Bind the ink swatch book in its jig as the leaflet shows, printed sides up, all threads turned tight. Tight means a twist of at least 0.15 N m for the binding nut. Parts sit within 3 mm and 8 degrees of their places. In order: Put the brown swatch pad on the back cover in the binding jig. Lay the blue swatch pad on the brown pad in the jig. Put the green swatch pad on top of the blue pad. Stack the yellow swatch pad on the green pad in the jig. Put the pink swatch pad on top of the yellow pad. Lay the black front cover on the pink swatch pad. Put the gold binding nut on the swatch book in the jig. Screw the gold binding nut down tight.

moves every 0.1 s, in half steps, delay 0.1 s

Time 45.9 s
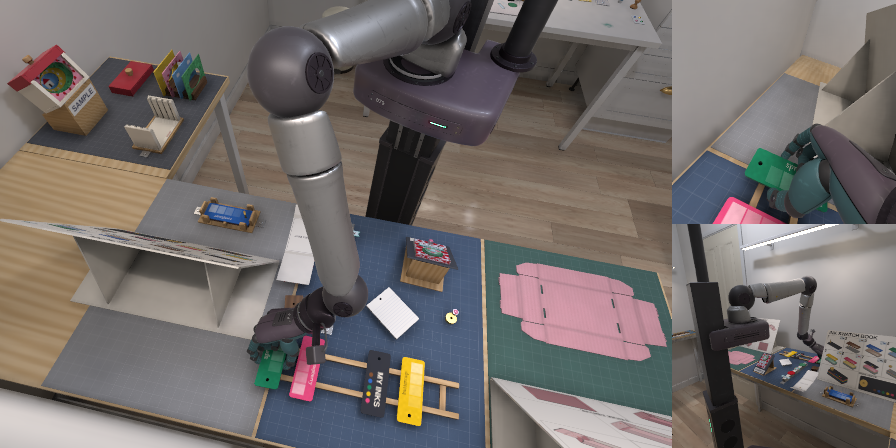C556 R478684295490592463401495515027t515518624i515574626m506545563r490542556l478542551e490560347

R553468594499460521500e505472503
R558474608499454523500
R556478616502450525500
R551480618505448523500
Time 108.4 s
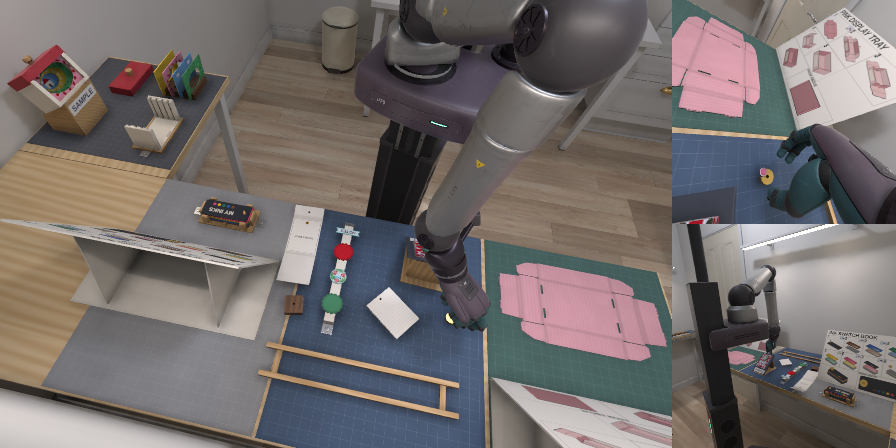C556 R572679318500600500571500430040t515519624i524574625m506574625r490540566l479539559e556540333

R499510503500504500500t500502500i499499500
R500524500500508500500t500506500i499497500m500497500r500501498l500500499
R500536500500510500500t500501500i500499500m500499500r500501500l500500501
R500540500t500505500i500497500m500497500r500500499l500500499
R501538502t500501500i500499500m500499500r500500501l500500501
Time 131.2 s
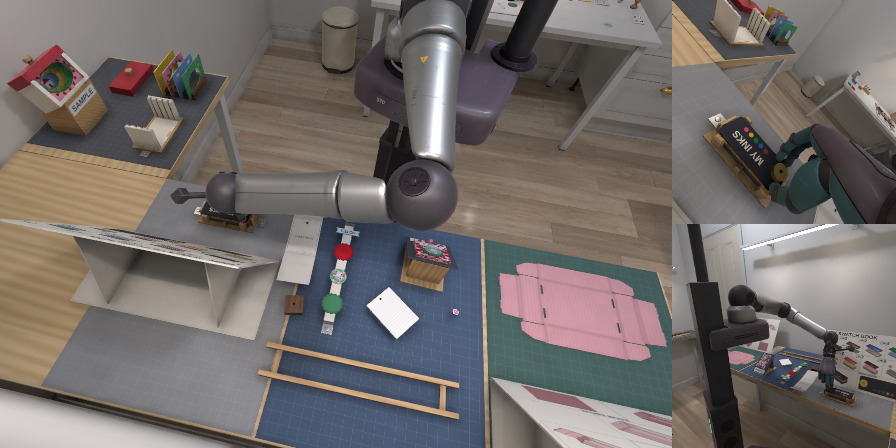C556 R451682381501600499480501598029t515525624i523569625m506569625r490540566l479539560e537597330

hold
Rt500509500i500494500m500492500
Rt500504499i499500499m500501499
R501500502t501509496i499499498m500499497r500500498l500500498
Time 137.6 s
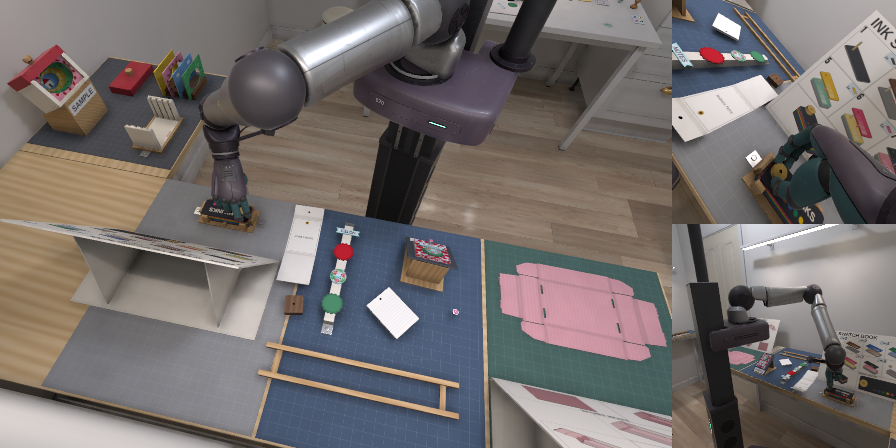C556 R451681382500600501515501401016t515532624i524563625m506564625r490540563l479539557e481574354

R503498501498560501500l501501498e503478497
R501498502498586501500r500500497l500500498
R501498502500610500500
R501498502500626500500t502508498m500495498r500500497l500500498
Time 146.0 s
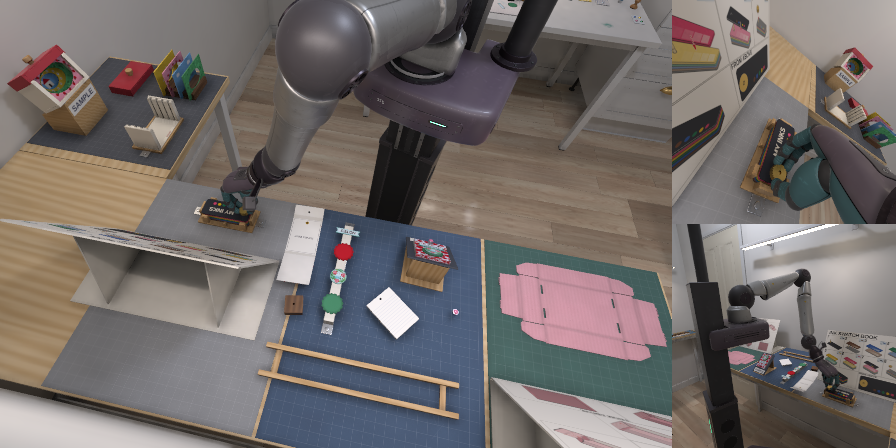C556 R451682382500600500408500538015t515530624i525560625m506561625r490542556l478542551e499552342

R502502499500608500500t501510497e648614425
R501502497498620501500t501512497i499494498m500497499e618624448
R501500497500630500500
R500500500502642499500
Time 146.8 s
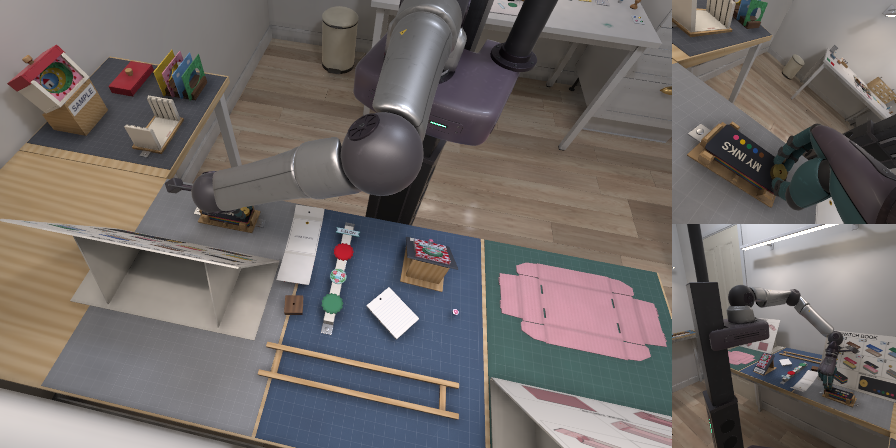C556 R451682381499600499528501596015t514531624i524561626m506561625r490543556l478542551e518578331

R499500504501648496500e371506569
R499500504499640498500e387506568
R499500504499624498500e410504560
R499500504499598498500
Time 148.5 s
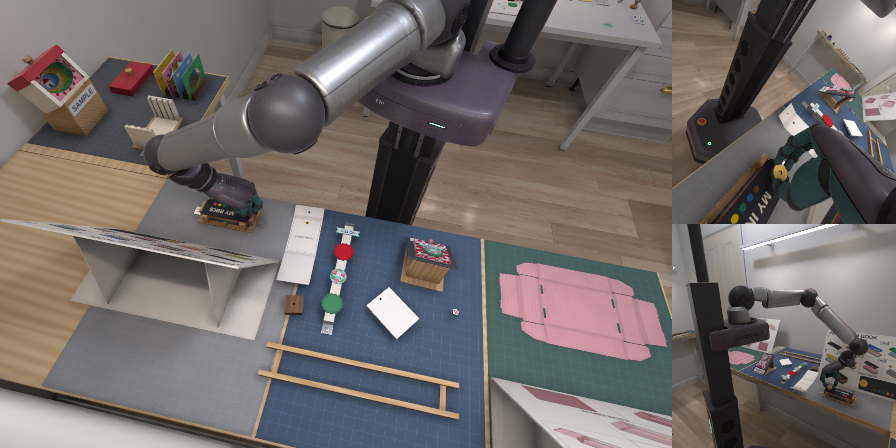C556 R451682382500600500600500506016t513531624i524561625m506562625r490543556l478542551e488578348

R503498501500436500500t500498500i500502500m500502500e542514468
R501498502500412500500t499496500i500504500m500504500
R501500502500388500500t500495500i500507500m500507500r500499501l500499501
R503500501500372500500t501495500m500506500r500497503e608516436
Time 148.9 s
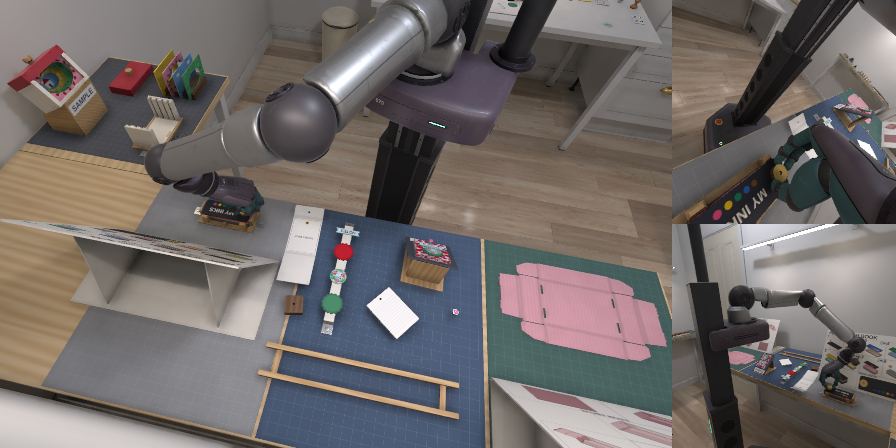C556 R451682382500600500594500535020t514528624i524563625m506564625r490543556l478542551e493580343

R503498501500362500500t501498500i500504500m500504500r500498506l500499504
R503498501501358502500r500499504l500499504
R500496500501356502500t501501500m501500500r500500503l501499506
R500498500503356501500r500500502e620486461
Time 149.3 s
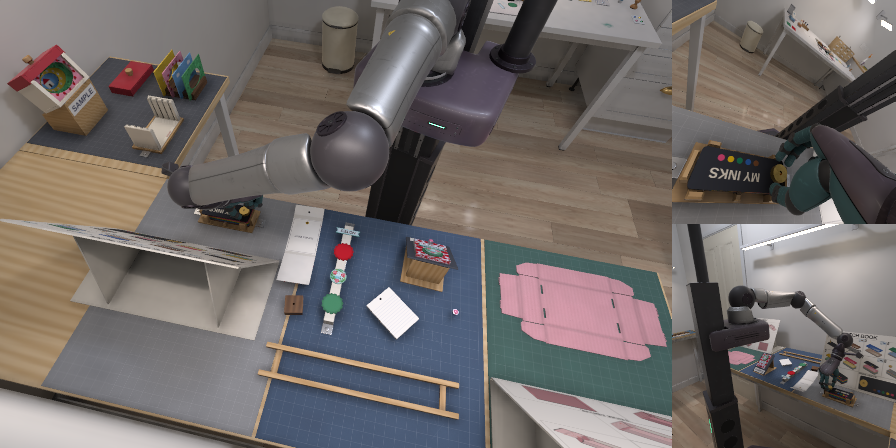C556 R451682382500600499536501593030t514525624i524569625m506569625r490540561l478540555e516580331

R501496502503356501500r500500502l500500503
R501498502503358501500r500500502l500500502
R501498504501366502500r500500502
R502498506503376501500r500500502
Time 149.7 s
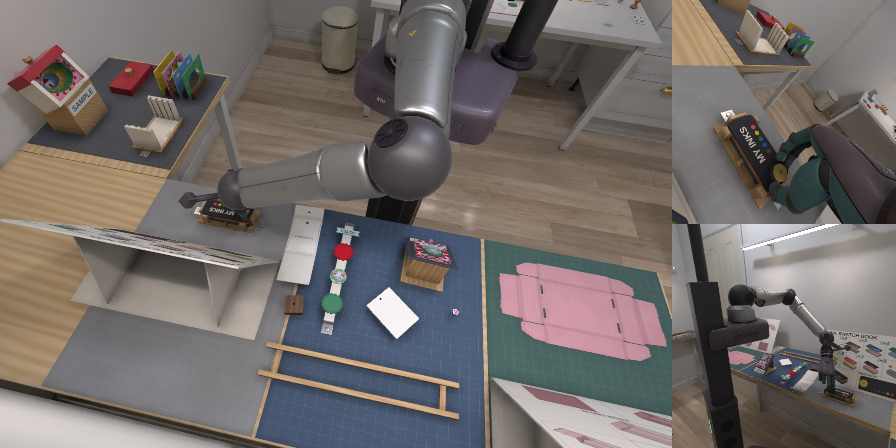C556 R451682382501600499457501590029t515525624i524569625m507569625r490540564l478540559e525572329

R502496506503384501500r500500502e345362575
R499494503501388502500
R499494496499382503500e338424611
R498496492496374501500
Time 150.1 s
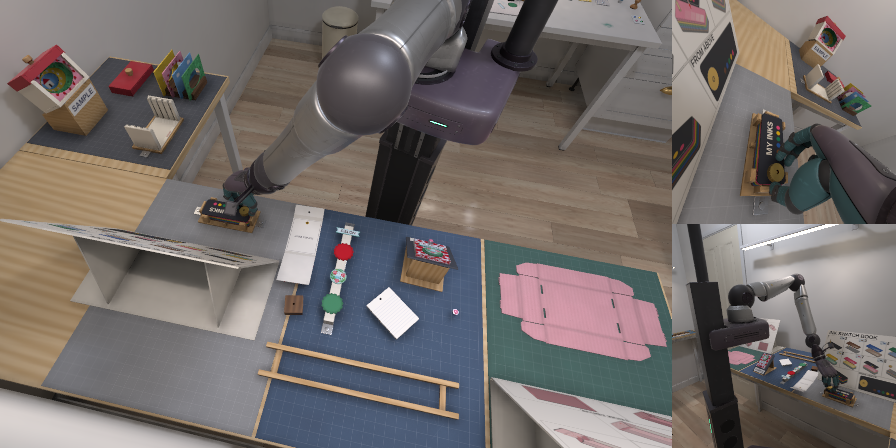C556 R451682383501600502410500544029t515525624i524569625m507569625r490540566l478539559e500552342

R501498491494366500500e382494597
R504498494493360498500
R508500498495358497500
R507500502497358497500
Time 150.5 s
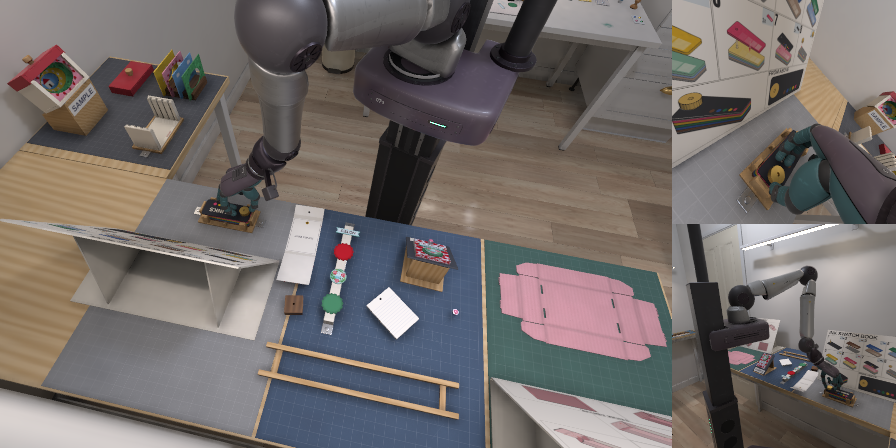C556 R450682382499600502405500470029t515525624i524569625m507569625r490540566l478539559e483552356

R506500504497358499500e451540543
R504500507499358498500
R505500509499366498500
R505500509499376498500
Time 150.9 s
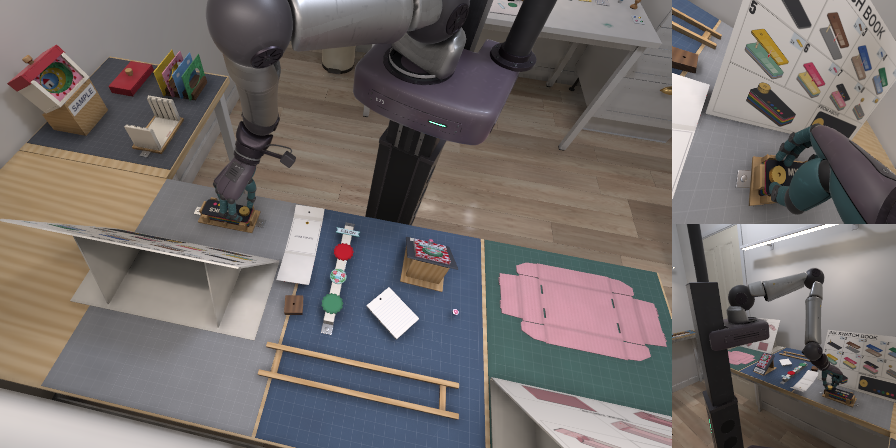C556 R451682381499600500447500415029t515525624i524569625m507569625r490540566l478539559e477557361

R503500510499398498500
R502500506499422498500t500503500i500497500m500496500e501536491
R502500506502452499500t500504500i500495500m500495500
R501500504t500504500m500495500
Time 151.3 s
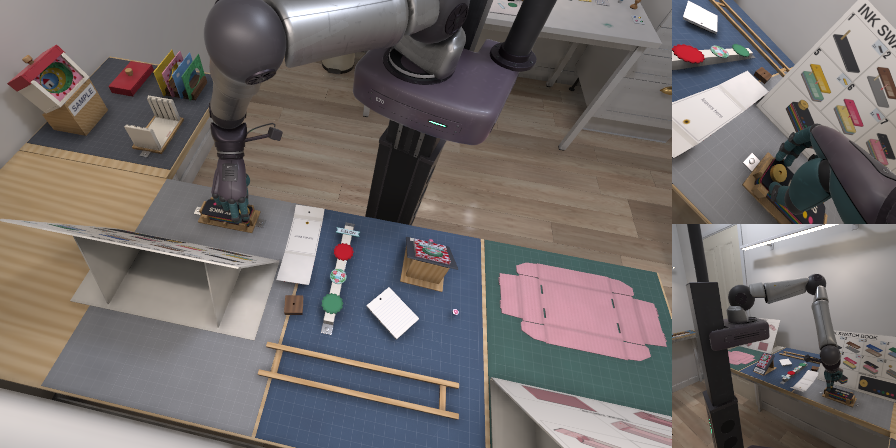C556 R451682382500600500510500401026t515526624i524567625m507567625r490540566l478539559e476564361

R501500502t500504500i500495500m500495500
R501500502500498500500t500504500i500495500m500495500
Ri500495500m499500500
Ri499498499m499498499
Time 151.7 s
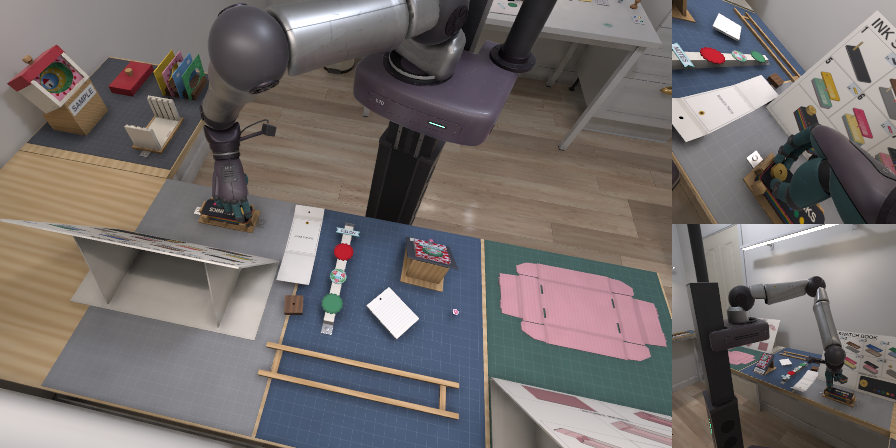C556 R451682382500600500517500401018t515530624i524562626m507563626r490540566l478539559e476565361

Rt501511497i498495498m499494497r500500498l500500499
Rt501515495i498493497m500491496r500500497l501500497
R501500502500512500500
R500498500500530500500t501514495i499491497m500491497r500500497
R502498499500560500500t501514496r500500497l501500498
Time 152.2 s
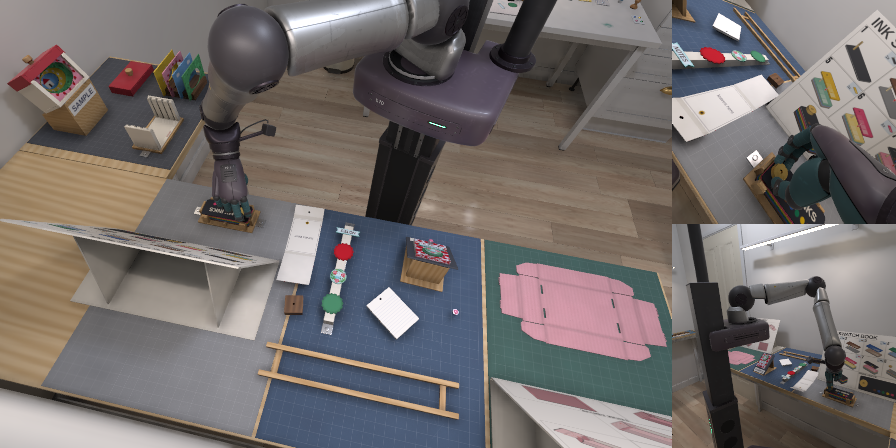C556 R451682382500600500514500401015t515532624i524562625m506562625r490540563l479539557e476564361

R503498501500588500500l500500498
R503498501500612500500i498492498r500500497l500500498
R501498502500628500500i498493498l500500498
R501498502500636500500t502515495r500501497l500501498e522456484
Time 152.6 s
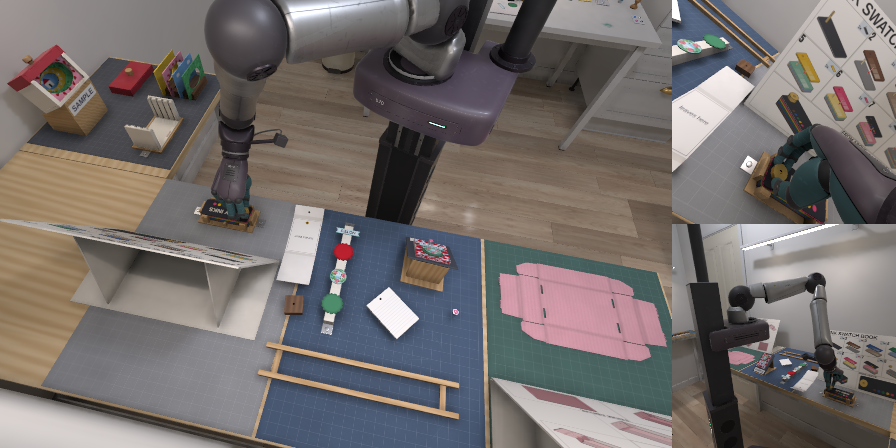C556 R451682382500600500474500404015t515531624i524561625m506562625r490540560l479540555e476560362

R501498504501638502500t502518494i498492497l500501498
R501500504501638502500t502520493i498491497m500491496l500501498
R502500506501634502500t502522492i498490497m500490496r499501499e559472443
R502498506500628500500l500501499
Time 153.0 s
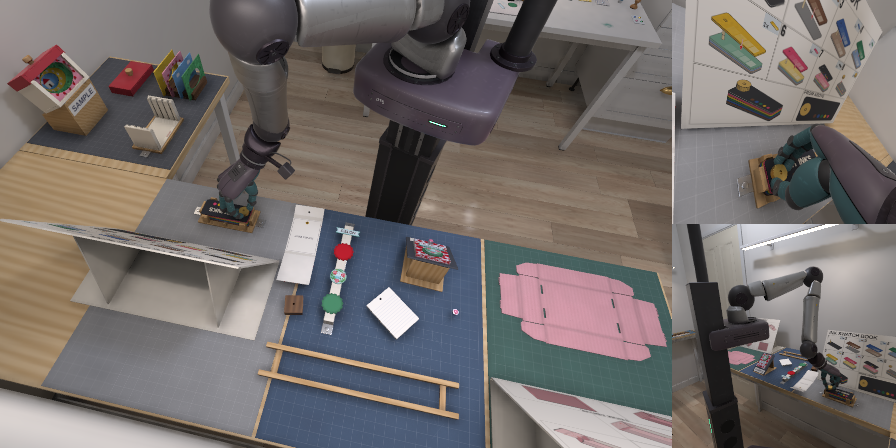C556 R451682382500600500409500458015t515531624i524561625m506561625r490541557l479541552e482552357

R502498506500622500500r499501499
R501498504500614500500r500501499
R503500503501604502500
R503500503501594502500t501520493m499491496r500502499
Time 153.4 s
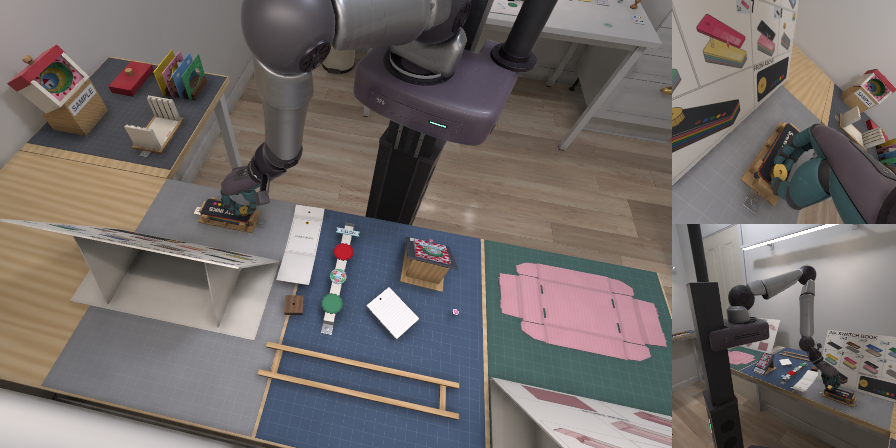C556 R451682382500600500403500525015t515531624i524561625m507561625r490542556l478542551e496550345

R503502503500588500500t502522492
R503502503500590500500e681624402
R502502499498592501500i498489496
R502500499500594500500t501521492
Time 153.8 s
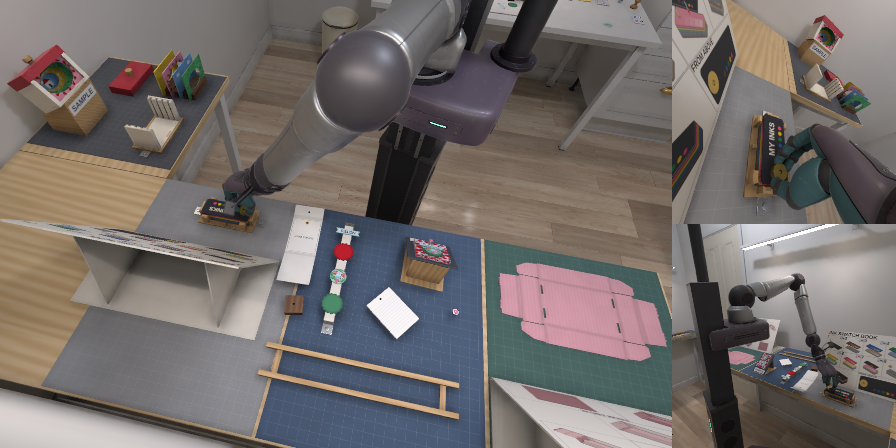C556 R451682382500600500428500569014t516532624i524561625m506561625r490543556l478542551e521565330

R503500501502590499500e578622481
R501500502502588499500
R499500504502586499500
R499500504502584499500
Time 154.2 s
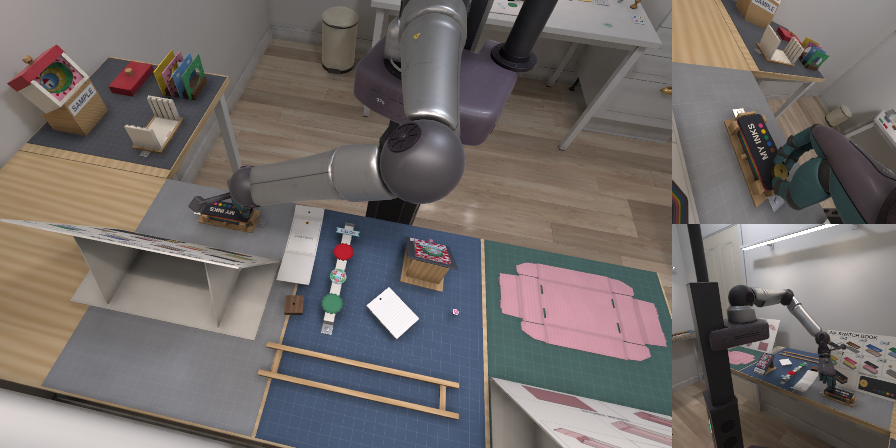C556 R451682382500600499471501596014t513532624i525561625m506562625r490543556l478542551e529581328

R499500504502584499500t504518494i497490497
R501500504502584499500t505520493i497489496m500489495
R502500506499584498500
R501500504499584498500t505521493e423508527
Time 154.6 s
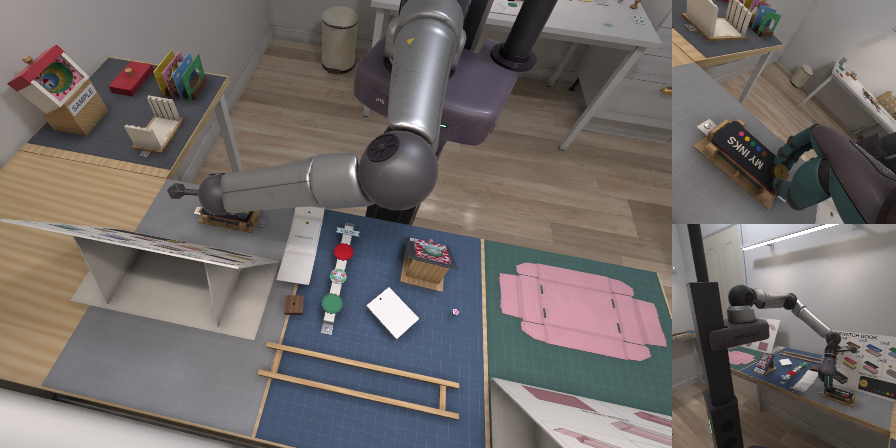C556 R451682382499600500518500598014t513532624i524561625m506562625r490543556l478542551e519584331

R501500504499586498500m500489496
R503500503500586500500
R503498503500584500500
R503498501498584501500t509522492i498490496
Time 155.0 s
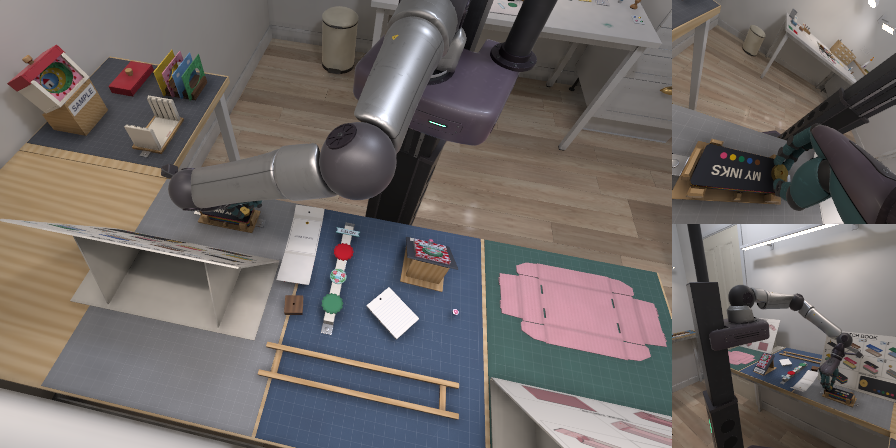C556 R451682382500600500557500582015t511531624i524560625m507562625r490543556l478542551e510585334

R501498502498584501500e425494541
R501500502498584501500t512522492
R501500502499584498500
R501498504499576498500
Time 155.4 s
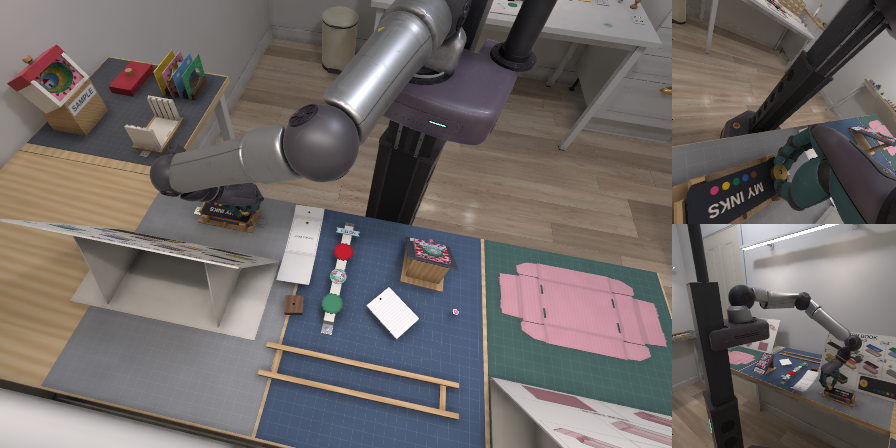C556 R451682382500600500591500542014t511532624i524560625m507561625r490543556l478542551e495583342

R499498504500564500500e457494531
R501500504498544501500
Rt513522492m498489495
hold
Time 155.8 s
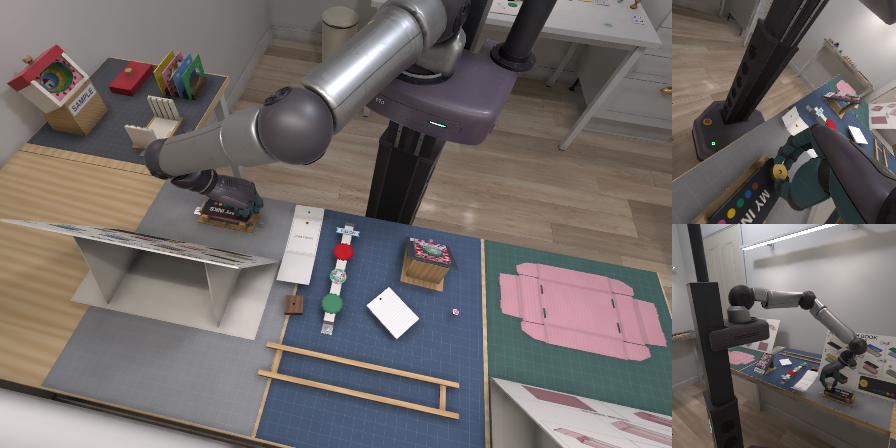C556 R451682382500600500600500509014t510532623i524561625m507561625r490543556l478542551e490582346

Rt514522493i497487496
R501500504
Rt515522492m500493497
R501500504t509513496i498492497m500496498
R501498504t501502499i500498499m500499499
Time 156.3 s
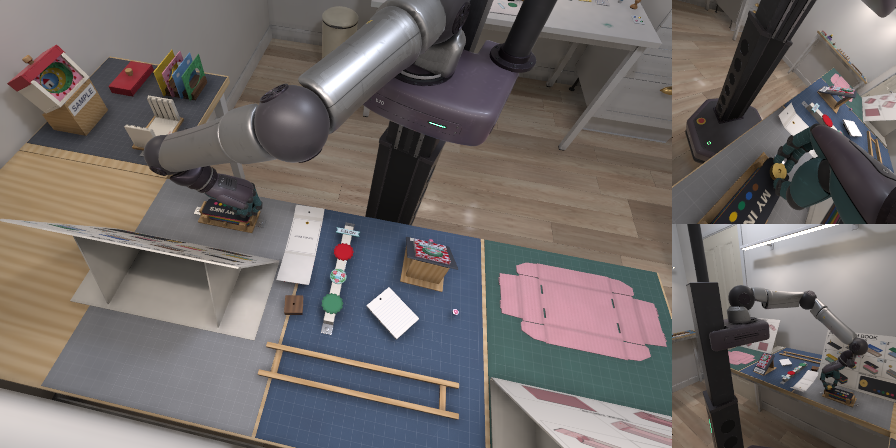C556 R451682382500600500600500507014t512532624i525562626m505559625r490543556l478542551e490581346

Rt499499500i500502500m500502500
Rt499497500i500504500m500503500
Rt500494500i500507500m500508500r500499501l500499501
Rt503493500i499507500m501509500r500500503l500500503
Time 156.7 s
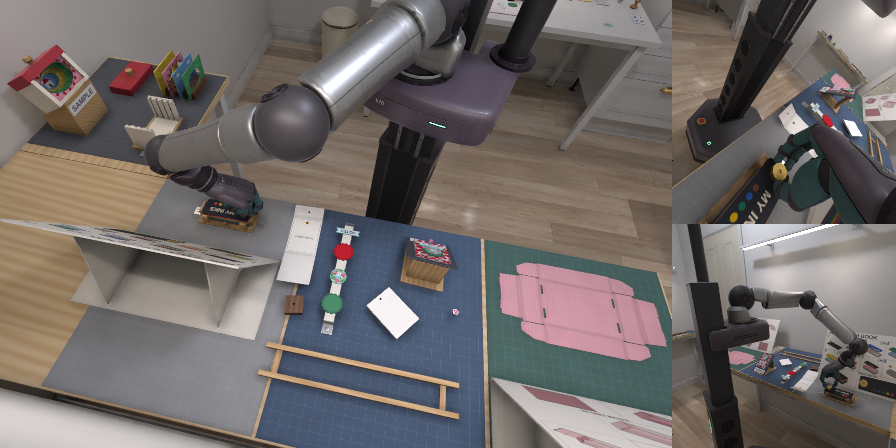C556 R451682382500600500600500507021t511528624i525565625m505564625r490543556l478541551e490581346

R501498502t504495500i499504500m501508500r500499505l500499503
Rt503498501m501503501r500497505l501498506
Rm500500501r500498506
Rt501501500r500500503l500500503
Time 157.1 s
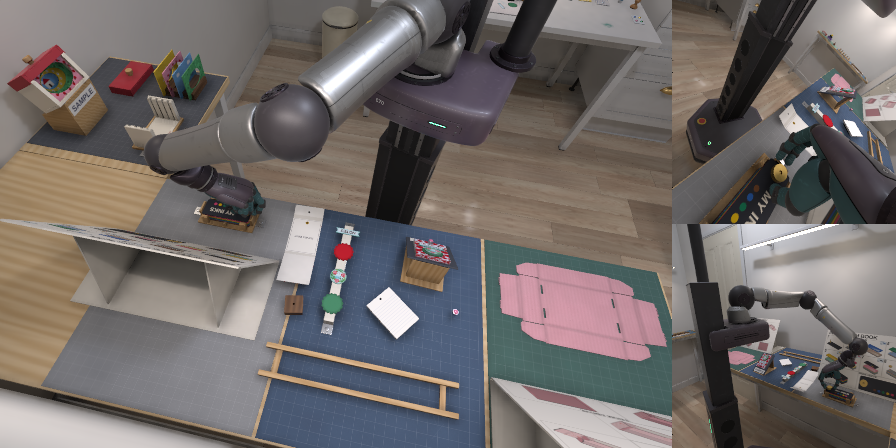C556 R451682382500600500600500507032t514524624i524570625m506571626r490540562l479539557e490581346

Rt501501500m500499500r500500502l500500502
R502498499r500500502
hold
Rl501500501
hold
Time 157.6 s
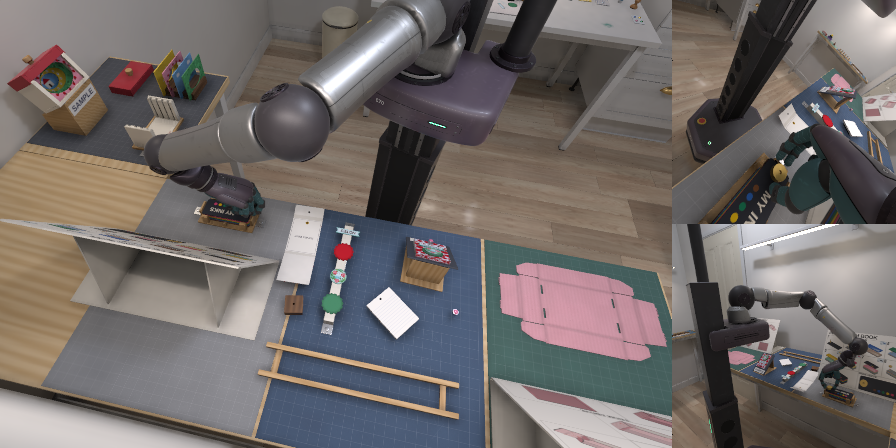C556 R451682382500600500600500507030t515525624i524570625m506570626r490541565l479539559e490581346

hold
R501498502500484500500i500499500m500499500
R501498502500464500500
R501500502500432500500r500499501
R503500501500406500500e568518455
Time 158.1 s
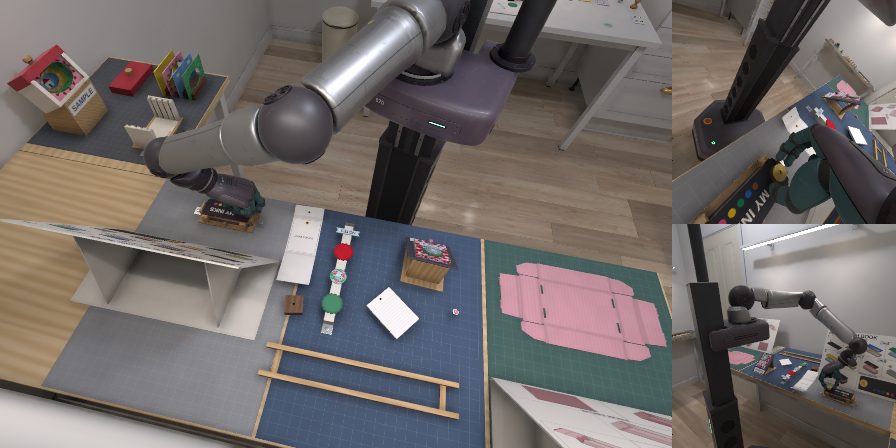C556 R451682382500600500597500524029t515524624i524569625m506569626r490541566l479539559e492582344

R503500501501388502500
R502498499503384501500
R503498501502400499500
R501498502502424499500t500505500i500495500m500494500e569508467
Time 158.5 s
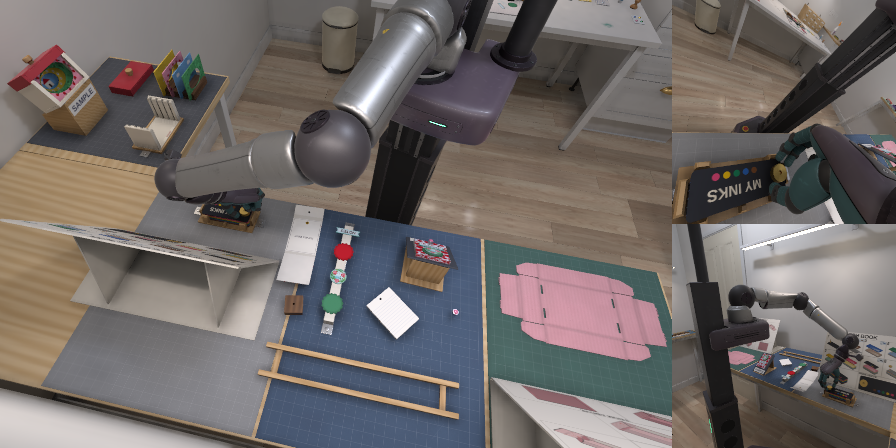C556 R451682382500600500565500576029t515524624i524569625m506569626r490540566l479539560e507584336

R501500502500454500500
Rt500505500i500495500m500494500
Rt500505500i500495500m500494500
Rt500499500i500495500m500494500
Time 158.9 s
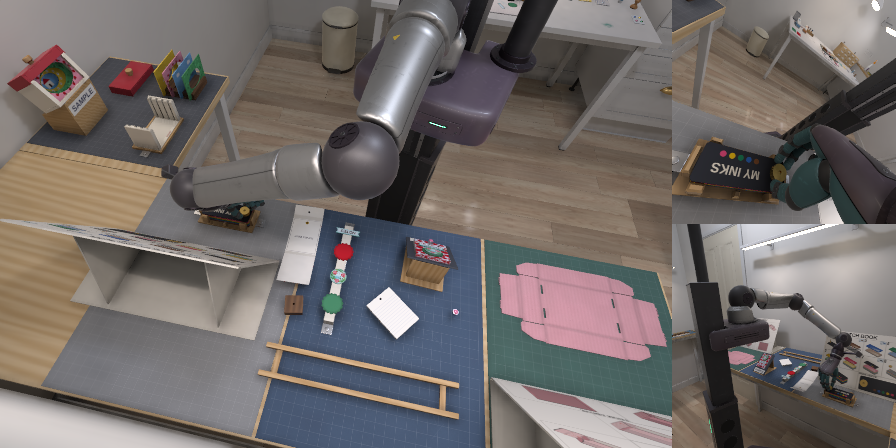C556 R451682382500600500549500587020t515529625i524564625m506563626r490540566l479539560e512584333

Ri500494500m500499499
R501500502500500500500t500506498i499498499m500496498
Rt501517496i499496498m500494497r500500498l500500498
Rt502524493i498493497m499490496r500500497
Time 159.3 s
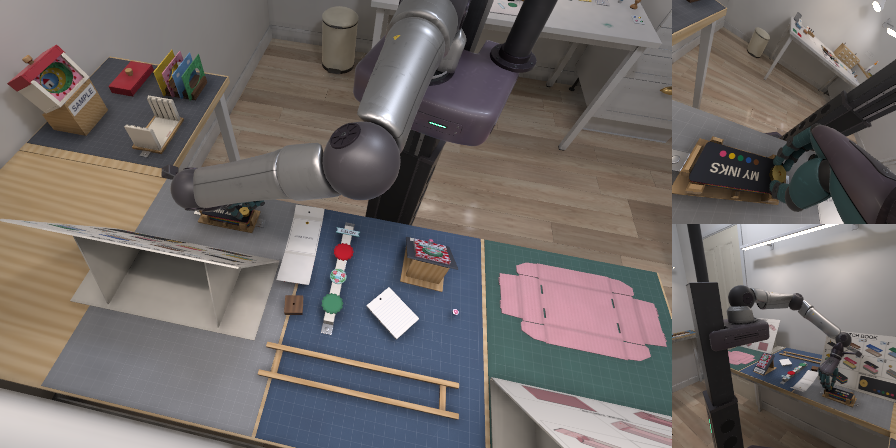C556 R451682382500600500549500587017t515529624i524560625m506561626r490540566l479539559e512584333

R501498502t501518495i499493498m499492497l501500497
R501498502500502500500m499491496r500500497
R501498502500516500500r500500497l501501497
R501500502500532500500r500500497
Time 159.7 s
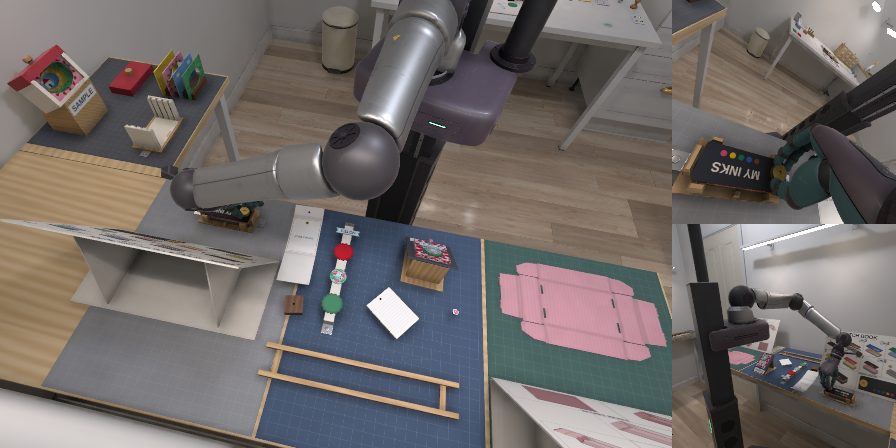C556 R451682382500600500551500586015t515531624i524560625m506561626r490540562l479540556e512584333

R501500502500554500500
R501500502500568500500r500500497l500500498e440500530
R501500502500578500500
R501500502500582500500
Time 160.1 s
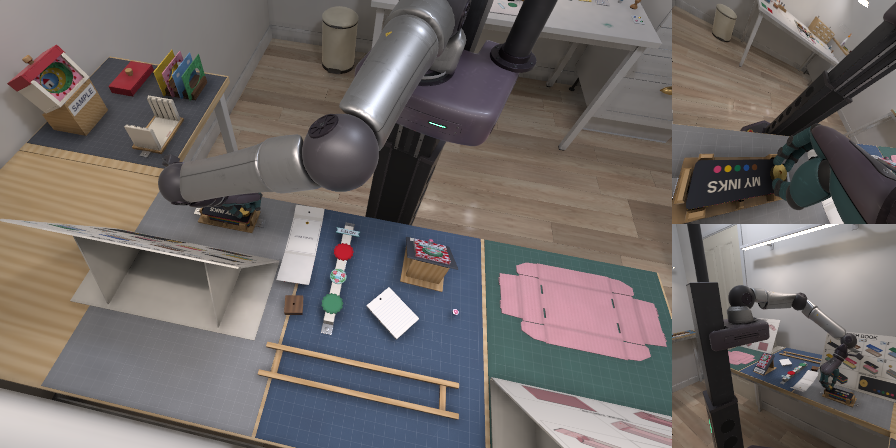C556 R451682382500600500573500569014t512531624i524560625m506561625r490540560l479540554e506584336

R503500501498584501500t507519494i498492497m500489496r500501498l500501498
R503500501498582501500t509521493m500488495e438492541
R503500501497574499500t511522492i497492496
R502500499499560498500t513522492m500487494r500501499l500501499
